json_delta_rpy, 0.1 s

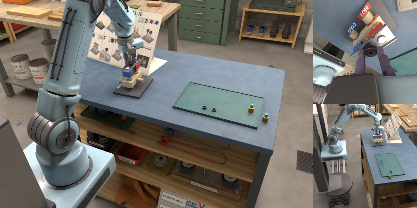R 551 35 135, -1 -1 -100, 87 -50 0, 26. Base. Camera -338 -541 675, 72 36 -59, 42 -90 -3

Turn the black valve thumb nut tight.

{"arm": {"position": {"x": 1.9, "y": 2.0, "z": 0.0}, "rotation": {"roll": -0.3, "pitch": -0.5, "yaw": -12.2}, "grip": 0.00}}
